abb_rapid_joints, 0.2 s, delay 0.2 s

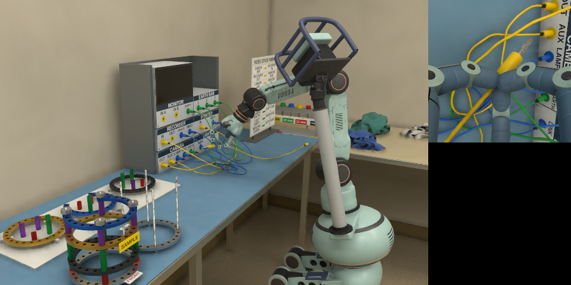R joints -44 -15 111 -31 40 85, 414 264 131, 57 26 -78, 77 -51 38, 1, tips 0 -9 133, 5 3 130, -8 7 133. Torso joints 34. Base. Camera -363 1648 606, 47 -84 -28, -87 -49 0
MoveAbsJ [-44.3,-15.4,111.0,-30.9,40.0,85.4], vmax, fine, tool0;
g_MoveTo 0.9;
Set_thumb [0.0,-8.9,132.7];
Set_index [5.0,3.3,129.7];
Set_middle [-8.1,6.5,133.0];
Set_torso [33.6];
Set_base [0.0,0.0,0.0];

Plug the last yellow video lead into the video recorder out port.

MoveAbsJ [-43.8,-1.5,95.9,-51.7,47.5,124.3], vmax, fine, tool0;
g_MoveTo 0.0;
Set_thumb [0.0,1.9,125.2];
Set_index [-4.9,-2.7,121.5];
Set_middle [5.7,-3.4,121.4];
Set_base [-0.1,0.0,0.0];
